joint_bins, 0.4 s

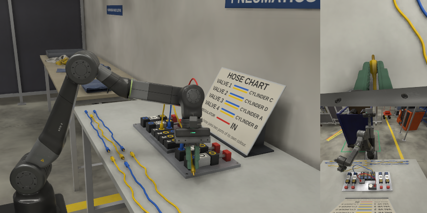R joints 19 35 65 -20 80 -85, 543 -312 67, -10 -32 -94, -93 35 -2, 13. Torso joints 282. Base. Camera 69 -1106 551, 39 87 -30, 92 -40 2

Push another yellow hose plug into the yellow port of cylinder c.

135 132 93 188 153 119 0 128 128 128 128
